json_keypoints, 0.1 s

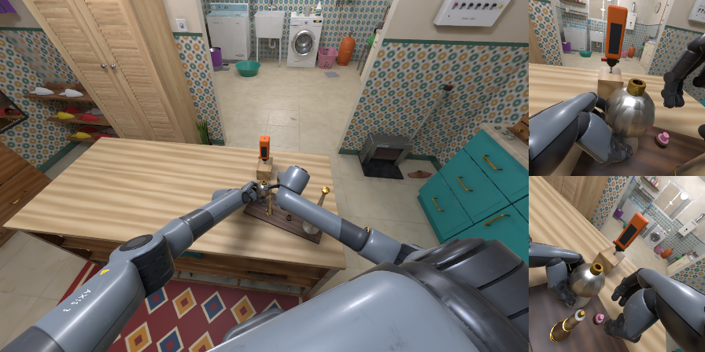R 526 -267 107, -1 0 -100, 94 -34 -2, 34, tips 17 21 123, 26 72 124, 6 72 125, -13 40 67. L 581 -199 28, -25 -64 -73, -95 30 7, 24, tips 21 -19 124, 26 -74 125, 6 -44 69, -13 -42 61. Base. Camera 117 -26 738, 61 -24 -75, -37 -93 0
{"right": {"points": [527.6, -267.4, 226.7, 500.4, -257.7, 107.1, 551.3, -275.9, 106.3], "thumb": [17.2, 21.4, 123.4], "index": [25.8, 71.7, 124.4], "middle": [5.6, 72.2, 124.7], "ring": [-13.1, 40.2, 67.1]}, "left": {"points": [611.3, -122.3, 114.6, 560.0, -192.5, 29.1, 602.0, -205.6, 26.0], "thumb": [21.2, -18.7, 123.9], "index": [26.0, -74.4, 124.6], "middle": [5.6, -44.3, 69.2], "ring": [-13.3, -41.6, 61.1]}, "base": [0.0, 0.0, 0.000]}

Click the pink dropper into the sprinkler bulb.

{"right": {"points": [535.3, -270.6, 198.0, 508.5, -260.7, 78.3, 559.7, -279.0, 77.6], "thumb": [17.3, 21.4, 123.4], "index": [25.7, 71.8, 124.4], "middle": [5.6, 72.4, 124.0], "ring": [-13.1, 40.2, 67.2]}, "left": {"points": [610.3, -119.9, 102.1, 565.8, -190.6, 14.7, 593.5, -199.1, 12.3], "thumb": [17.8, -27.3, 122.0], "index": [25.8, -67.4, 123.7], "middle": [5.6, -44.3, 69.3], "ring": [-13.4, -41.6, 60.6]}}
